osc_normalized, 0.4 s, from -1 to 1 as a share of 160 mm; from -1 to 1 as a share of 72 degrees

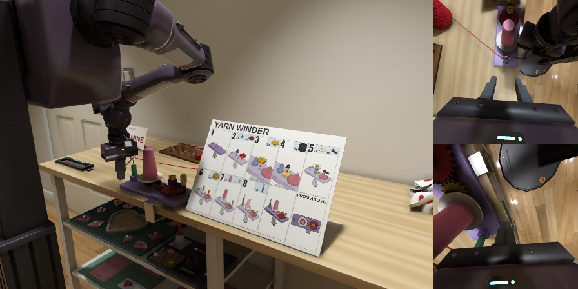R 267 156 74, 3 13 -99, -98 20 0, 0. L 338 258 209, 3 -34 -94, -100 -8 0, 40. Base. Camera -313 -759 482, 74 61 -28, 64 -77 -2

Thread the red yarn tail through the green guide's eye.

[-0.002, 0.001, 0.015, 0.000, 0.000, 0.000, 0.60, 0.000, 0.000, 0.000, 0.000, 0.000, 0.000, 0.26, 0.000, 0.000, 0.000]
